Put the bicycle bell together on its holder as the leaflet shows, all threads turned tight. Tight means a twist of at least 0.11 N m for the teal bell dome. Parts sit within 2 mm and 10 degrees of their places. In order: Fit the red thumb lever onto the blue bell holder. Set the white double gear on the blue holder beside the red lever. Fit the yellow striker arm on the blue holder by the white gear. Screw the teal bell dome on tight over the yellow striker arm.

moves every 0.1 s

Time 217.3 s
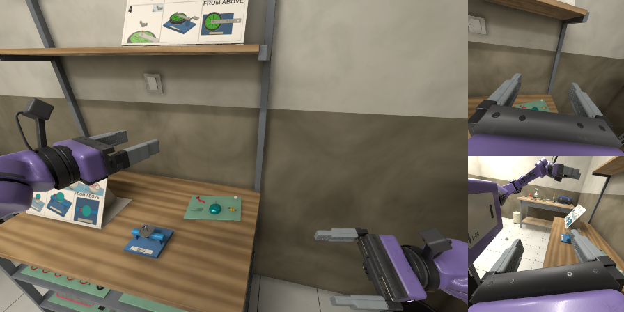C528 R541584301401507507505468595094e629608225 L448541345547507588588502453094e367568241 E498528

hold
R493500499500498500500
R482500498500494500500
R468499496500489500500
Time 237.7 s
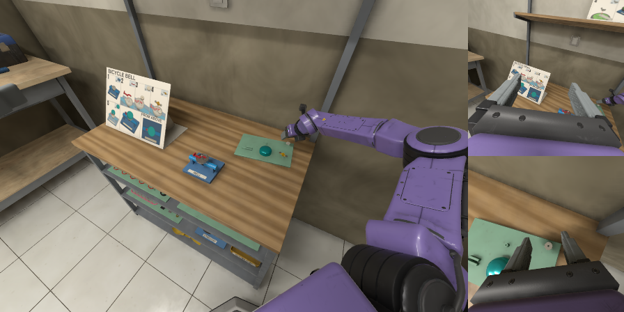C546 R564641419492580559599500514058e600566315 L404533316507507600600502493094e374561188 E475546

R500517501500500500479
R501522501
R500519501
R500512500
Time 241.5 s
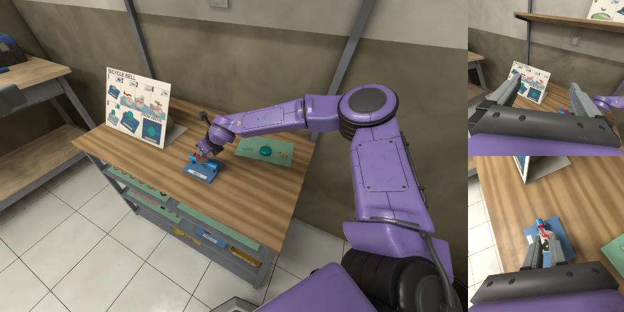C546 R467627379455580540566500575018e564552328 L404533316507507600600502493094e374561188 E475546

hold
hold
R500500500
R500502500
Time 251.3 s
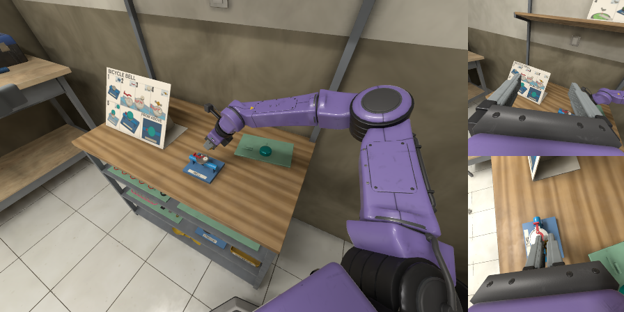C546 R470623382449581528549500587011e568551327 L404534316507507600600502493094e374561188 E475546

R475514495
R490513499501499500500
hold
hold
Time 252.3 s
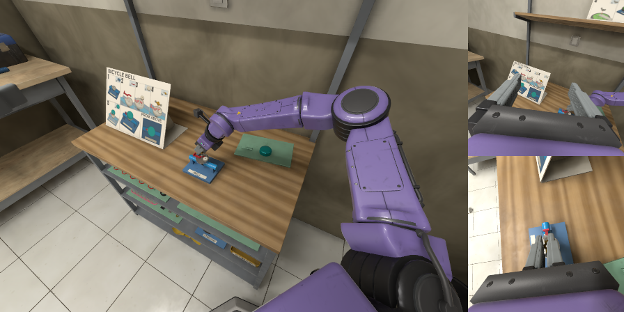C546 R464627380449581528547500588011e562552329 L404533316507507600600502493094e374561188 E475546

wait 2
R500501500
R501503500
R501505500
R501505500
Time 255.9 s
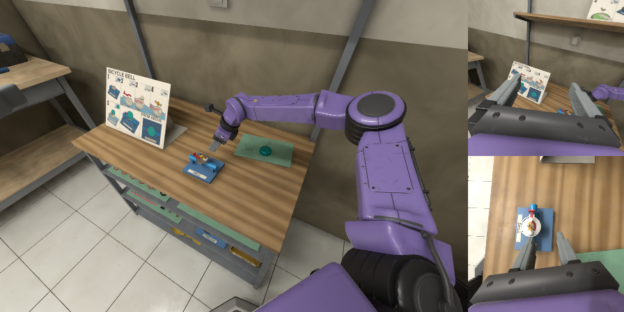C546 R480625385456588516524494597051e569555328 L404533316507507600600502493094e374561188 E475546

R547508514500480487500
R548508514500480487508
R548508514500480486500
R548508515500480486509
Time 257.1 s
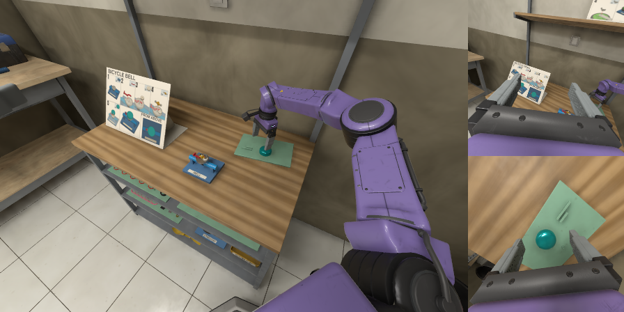C546 R530635401496600500452498588089e570559329 L404533316507507600600502493094e374561188 E475546

R524522508500492493500
R516522505
R509516503501499499500
hold
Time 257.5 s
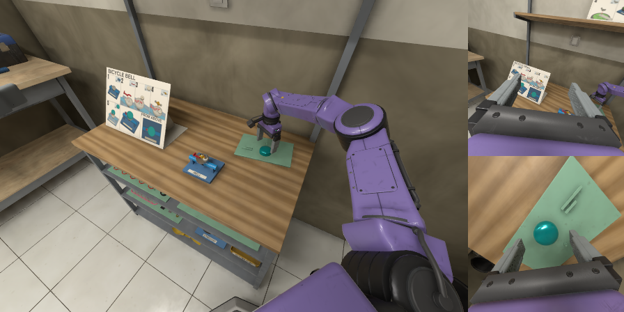C546 R535642403500600500448500585089e569563330 L404533316507507600600502493094e374561188 E475546

R501502501
R500500500500500500500
hold
hold
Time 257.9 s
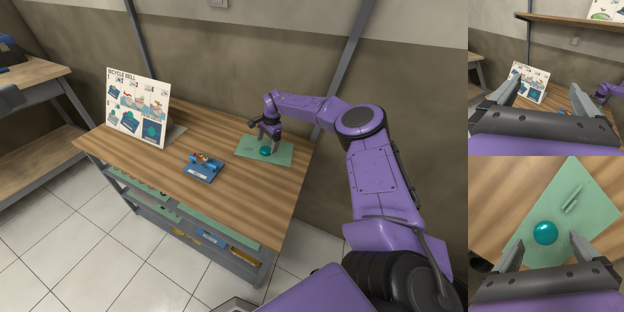C546 R535642403500600500447500585089e569563330 L404533316507507600600502493094e374561188 E475546

R500507499500500500493
R500513499500500500489
R500517499
R500516500500500500497
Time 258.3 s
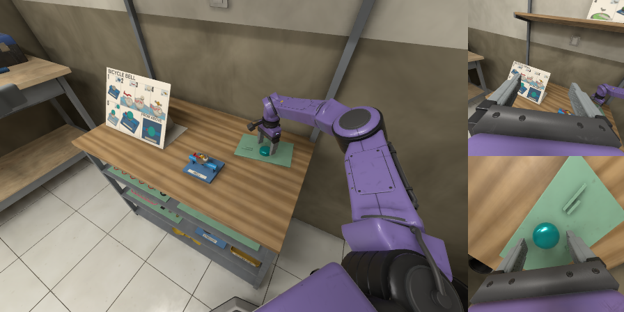C546 R535646403500600500447500585075e569565331 L404533316507507600600502493094e374561188 E475546

R500514500
R499512499
hold
R499503500
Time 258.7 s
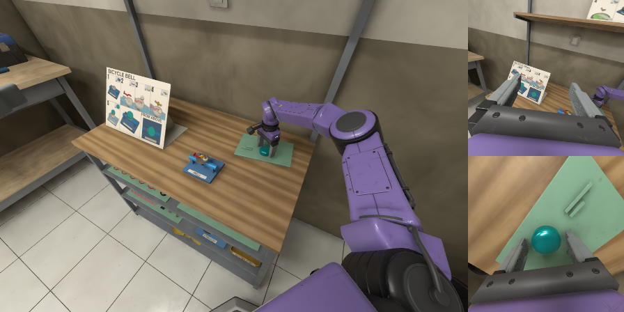C546 R535650403500600500447500585075e568567331 L404533316507507600600502493094e374561188 E475546

hold
hold
hold
R500500500500500500472
hold
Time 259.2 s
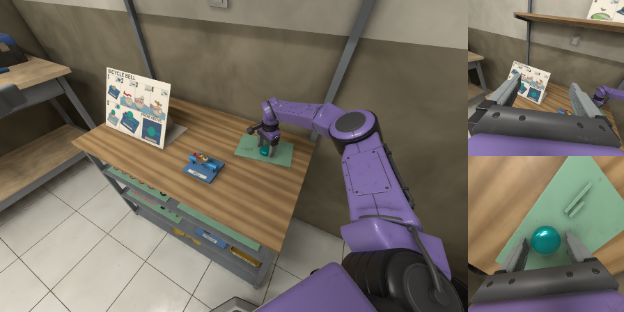C546 R535650403500600500447500585059e568567331 L404533316507507600600502493094e374561188 E475546

hold
hold
R500494500
R500484499
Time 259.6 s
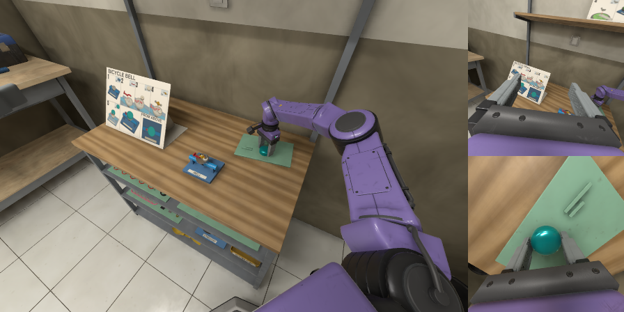C546 R535649403500600500447500585057e568567331 L404533316507507600600502493094e374561188 E475546

R493473497500498500500
R481465493500493500500
R465466488500487500500e489477498
R451473483500482500500
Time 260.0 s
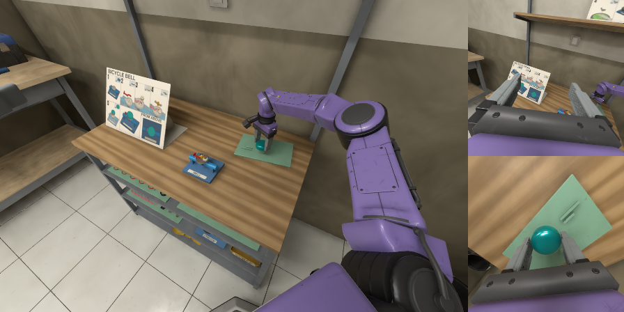C546 R528638401500600500440500580057e568561330 L404533316507507600600502493094e373561188 E475546

R442480480500479500500
R439485479500478500500
R438485479500478500500
R439486479499478500500
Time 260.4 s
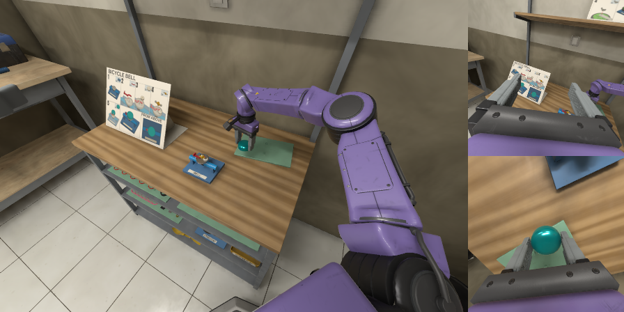C546 R510633394500600500423500564057e559556330 L404534316507507600600502493094e374561188 E475546

R438485479500478500500
R438485479500478500500
R438485479500478500500
R439485479500478500500
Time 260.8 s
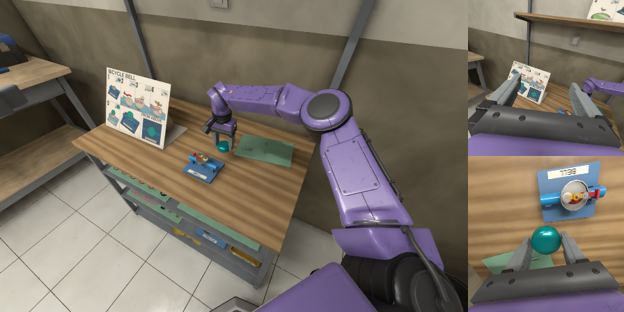C546 R488628387501600500409501542057e547555330 L404534316507507600600502493094e374561188 E475546

R441488480500479501500
R446493481500480501500
R458502485500484500500
R473510491500490500500
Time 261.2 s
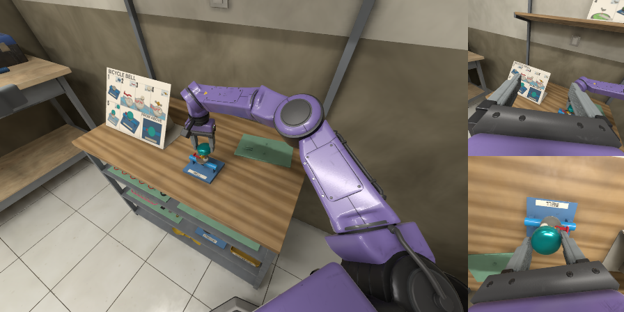C546 R468626380501600500401501517057e533556328 L404534316507507600600502493094e374561188 E475546

R487513496500495500500
R496510499
hold
hold
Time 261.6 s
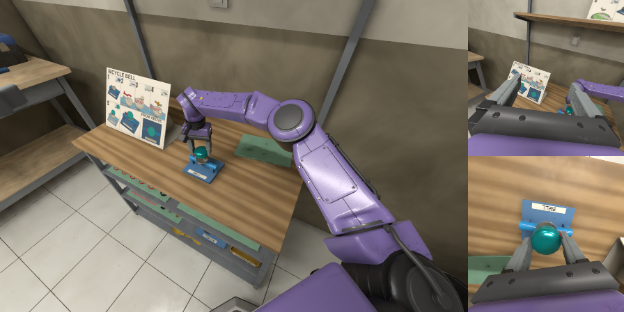C546 R466629379500600500401500514057e530559327 L404534316507507600600502493094e374561188 E475546

hold
hold
R500501500
R500503500
R500505499
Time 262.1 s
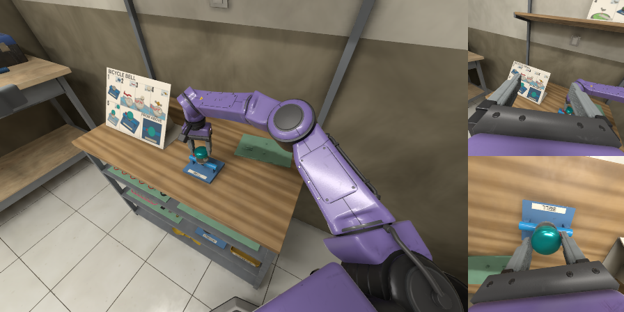C546 R466629379500600500401500514057e530559327 L404534316507507600600502493094e374561188 E475546

R500507499
R500507499
R501507500
R501506500
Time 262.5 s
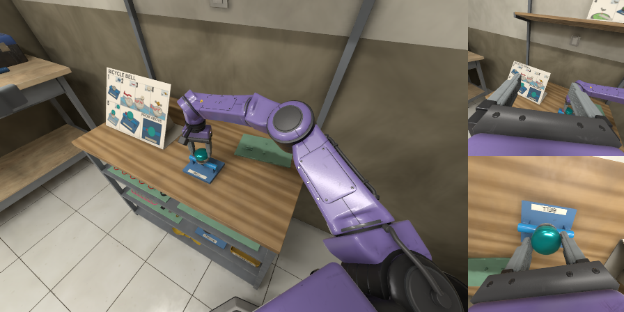C546 R466632379501600500401501514057e530560328 L404534316507507600600502493094e374561188 E475546

R501507500
R500506500
R500505500
R500503500
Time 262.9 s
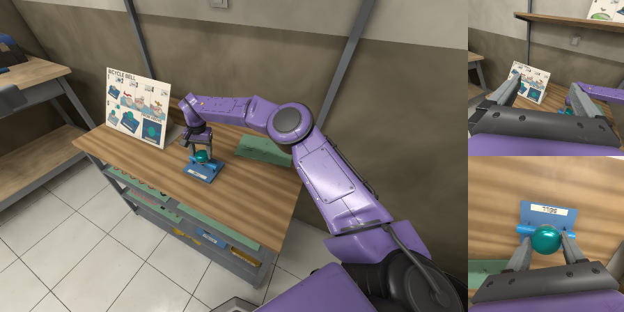C546 R466634379500600500401500514057e530561328 L404534316507507600600502493094e374561188 E475546

R500502500
R500500500
hold
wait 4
R500500500500513500500
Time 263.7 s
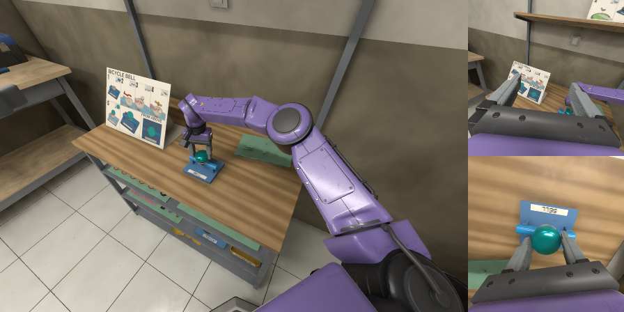C546 R466634379501600500401501514057e530561328 L404534316507507600600502493094e374561188 E475546

R500500500500527500500
R500501500500546500500
R500501500500557500500
R500501500500565500500
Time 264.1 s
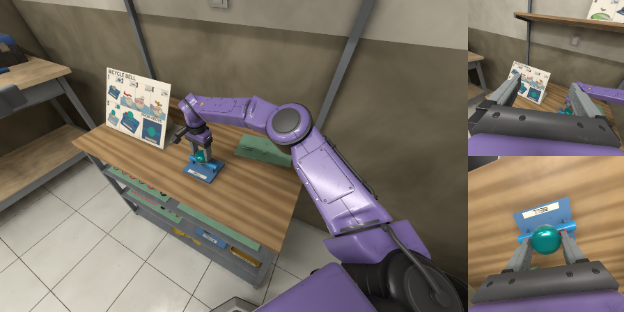C546 R466634379500600500423501563057e530561328 L404534316507507600600502493094e374561188 E475546

R500501500500568500500
R500501500500569500500
R500501500500569500500
R501501499500568500500
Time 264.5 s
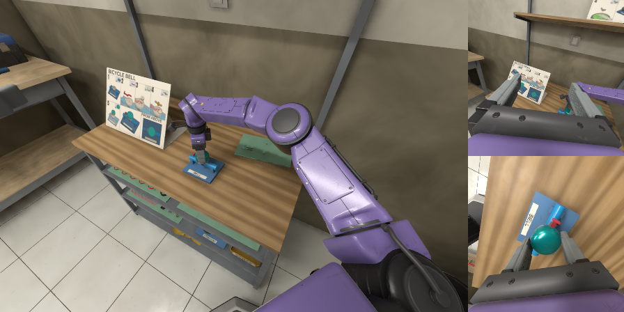C546 R466634379500600499484500599057e530561328 L404534316507507600600502493094e374561188 E475546

R501501499500568500500e499495499
R501501499500569500500
R500501499500569499500
R500501499500569499500
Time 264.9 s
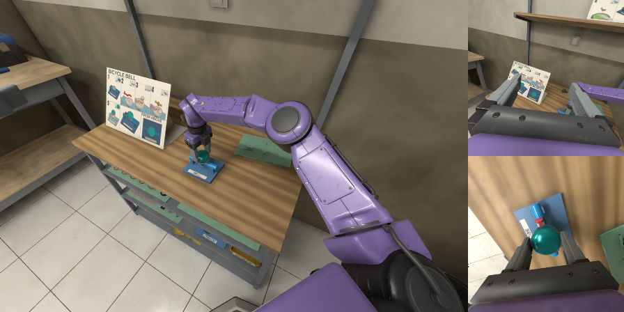C546 R466634379499600500569500572057e530560327 L404534316507507600600502493094e374561188 E475546

R500501498500568499500
R500501498500569500500
R500501498500569500500
R500501498500569500500
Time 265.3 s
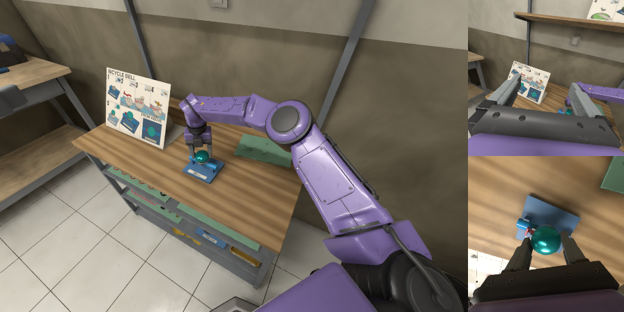C546 R466634379499600501600501499057e529559327 L404534316507507600600502493094e374561188 E475546

R500501498499568500500
R500501498499568500500
R499501498499568500500e495497497
R499501498499569500500
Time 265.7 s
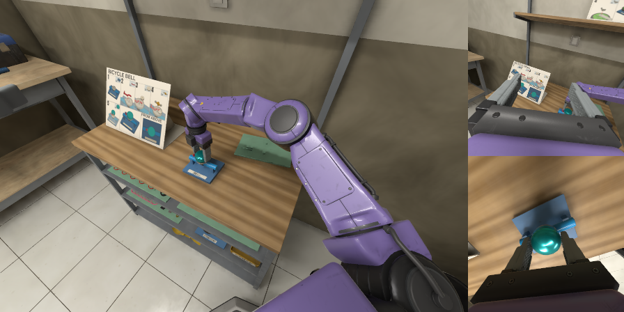C546 R466634379500600501567501426057e529558327 L404534316507507600600502493094e374561188 E475546

R499501498499569500500
R499501499499569500500
R499501499500569500500
R499501499500568500500
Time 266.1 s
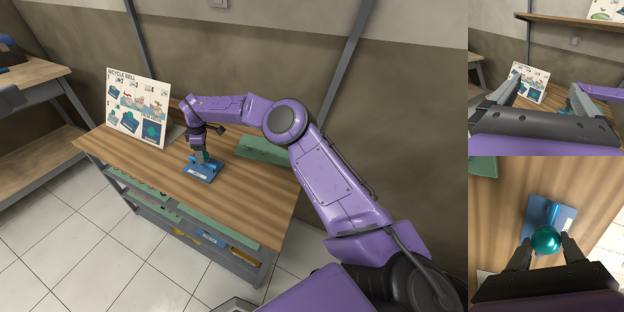C546 R466634379500600501491501400057e527557326 L404533316507507600600502493094e373561188 E475546

R499501499500567500500
R499501499500558500500
R499501499500547500500
R499501500500528500500
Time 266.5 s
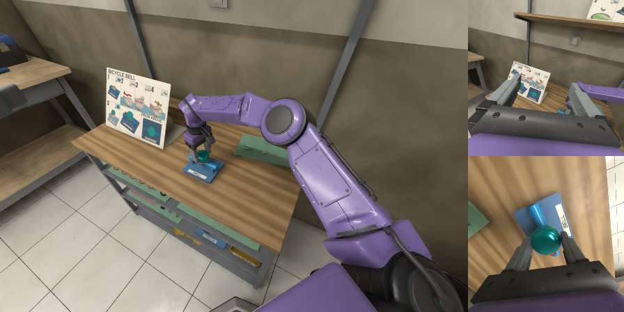C546 R466634379501600500431501427057e527557325 L404534316507507600600502493094e374561188 E475546

hold
hold
hold
R499501500500500500512
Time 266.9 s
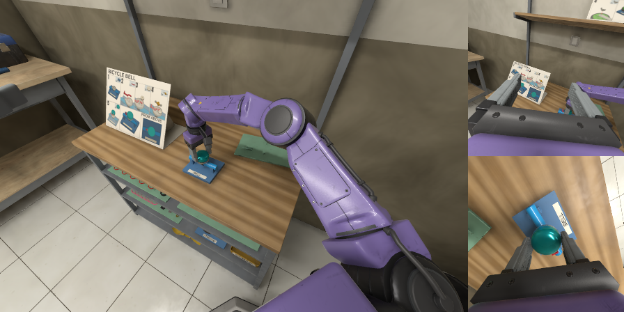C546 R466634379501600500427501432057e526557325 L404533316507507600600502493094e374561188 E475546

hold
hold
hold
R501499500500498500500
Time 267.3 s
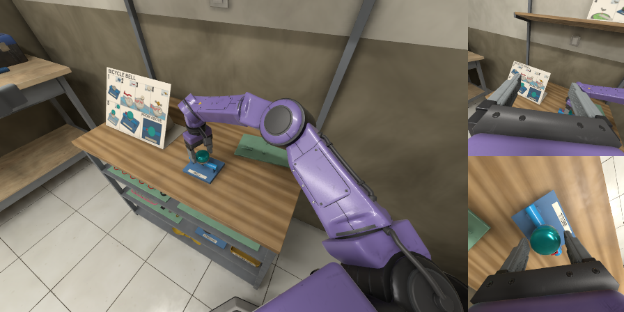C546 R466634379501600500427501432069e526557325 L404534316507507600600502493094e374561188 E475546

R501499500500488500500
R500500500500474500500e499498499
R500500500500456500500
R500499500500443500500
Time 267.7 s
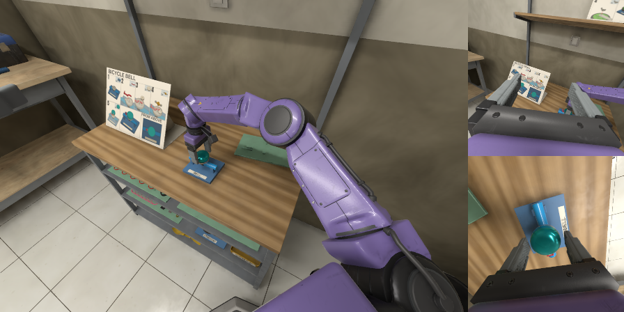C546 R466635379501600500454501411069e526557325 L404534316507507600600502493094e374561188 E475546

R500499500500435500500
R500499500500433500500
R500499500499432500500
R500499500499432500500
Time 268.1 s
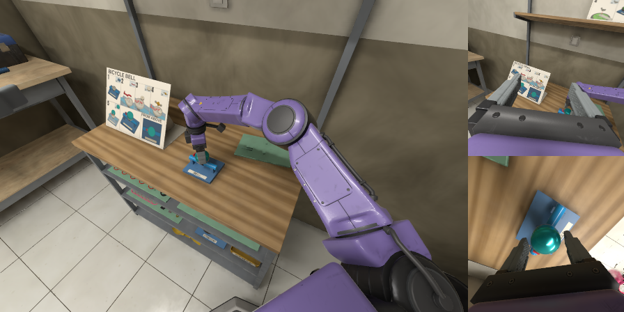C546 R466634379500600500532500405069e528557326 L404534316507507600600502493094e374561188 E475546

R500499500500432500500
R500500500500432501500
R500500500500432500500
R500500500500432500500
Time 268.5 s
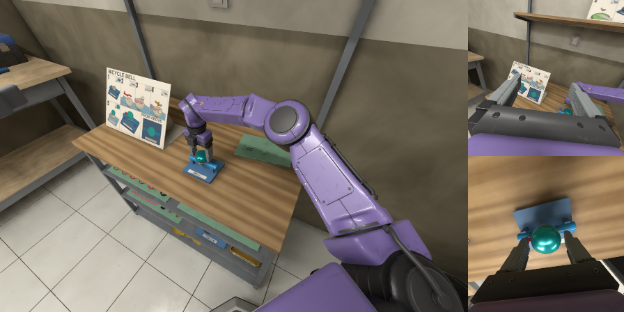C546 R466634379500600500591500458069e529559327 L404534316507507600600502493094e374561188 E475546

R500500500500432500500
R500500500500432500500
R500500500500432500500
R500500500500433501500
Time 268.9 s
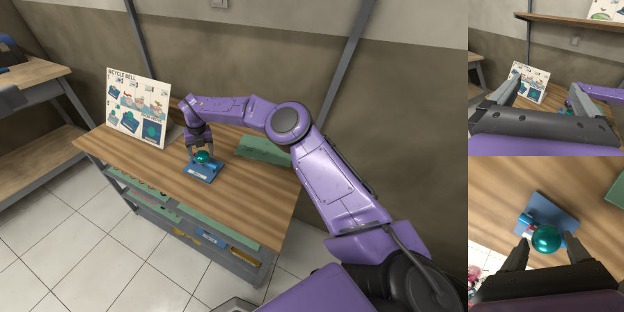C546 R466634379500600500593500537069e529560327 L404534316507507600600502493094e374561188 E475546

R501500500500433501500e501498500
R500500500500432500500
R500499500500432500500
R500499500500432500500
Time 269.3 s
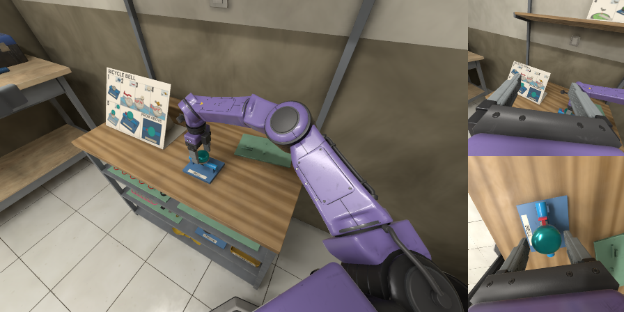C546 R466634379500600500537500593069e529560327 L404534316507507600600502493094e374561188 E475546

R500500500500432500500
R501500500500432500500
R500500500500432500500
R500500500500432500500
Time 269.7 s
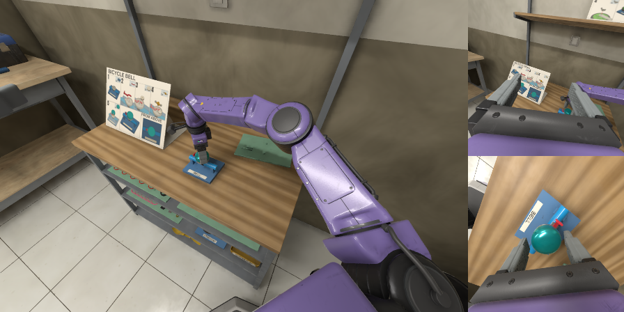C546 R466634379500600500467500595069e530560328 L404534316507507600600502493094e374561188 E475546

R500500500500432500500
R500500500500432500500
R501500500499433500500
R500500500499434500500
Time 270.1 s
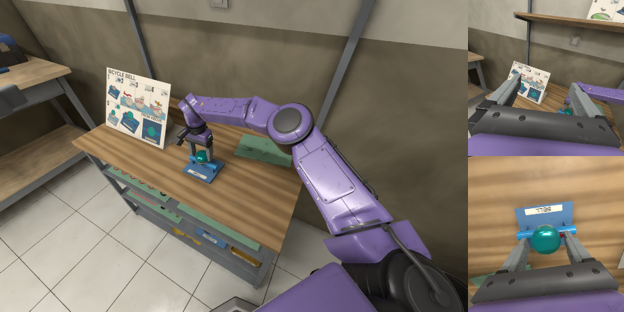C546 R466634379500600500405500532069e530561328 L404534316507507600600502493094e374561188 E475546

R500500500500442500500
R500500500500454500485
R500500500500473500500
R501500500500491500500
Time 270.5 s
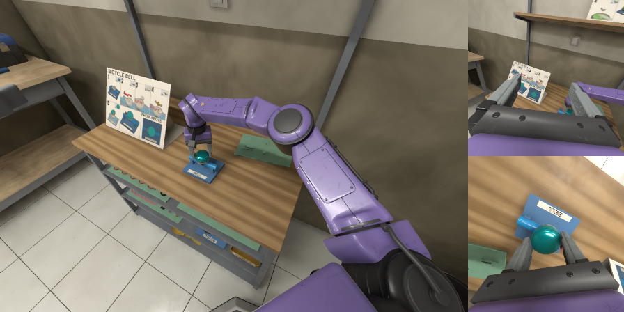C546 R466634379500600500402500482057e530562328 L404534316507507600600502493094e374561188 E475546

R500500499500511500500
R500500499500527500500
R500500500500544500500
R500500500500557500500e498496498
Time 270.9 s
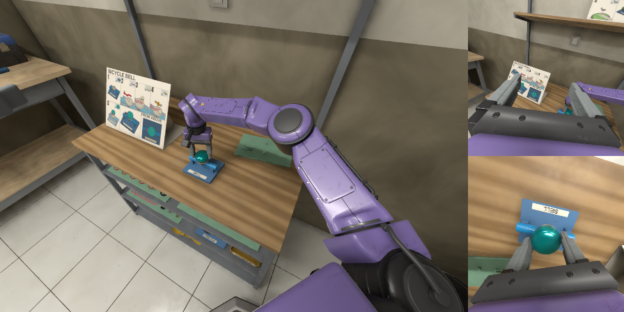C546 R466634379500600500401500516057e531562328 L404534316507507600600502493094e374561188 E475546

R500500500500565500500
R500500500500568500500
R500500500500568500500
R500500500500568500500
